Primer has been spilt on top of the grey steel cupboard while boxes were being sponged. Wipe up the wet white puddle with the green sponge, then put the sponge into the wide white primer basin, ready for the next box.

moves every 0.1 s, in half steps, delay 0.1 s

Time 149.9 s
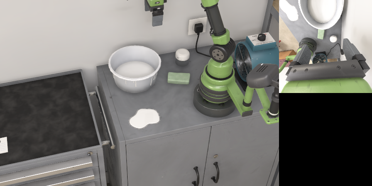C545 R511762613500600500474500596094

hold
R509516498500504500500
R520542493500508500494
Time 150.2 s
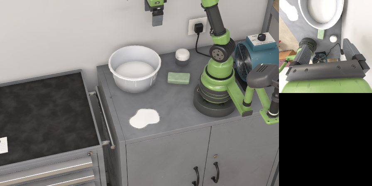C545 R511762613500600500474500596094

R536572490500514500500
R548596486500518500492
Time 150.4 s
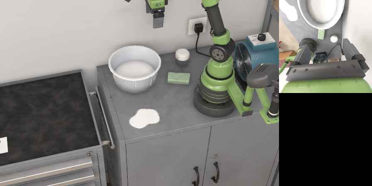C545 R513766613500600500476500597088

R557612483500522500500
R561618482500524500497
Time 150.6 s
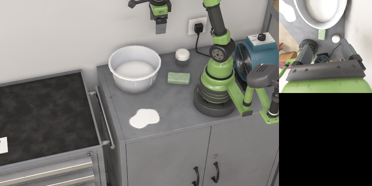C545 R516772612500600500479500598085

R563620481500524500500
R563620481500524500497
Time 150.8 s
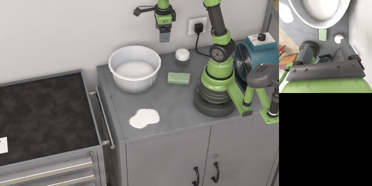C545 R521784611500600500488500599082

R563618481500524500500
R563618481500524500497
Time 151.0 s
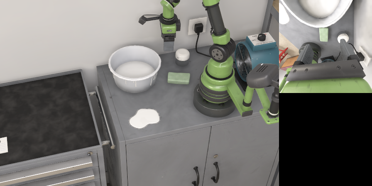C545 R526794609500600500494500600079

R558620482500522500500
R552622484500520500500
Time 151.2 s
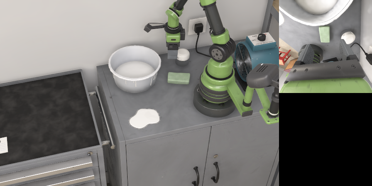C545 R531803608500600500501500600076

R539610488500516500500
R526590494
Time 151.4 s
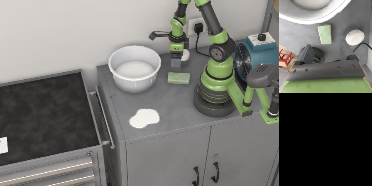C545 R536813606500600499507501600076

R513562497
hold
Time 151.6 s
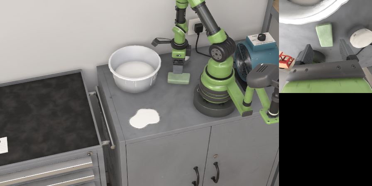C545 R538820606500600500510500600076

hold
hold
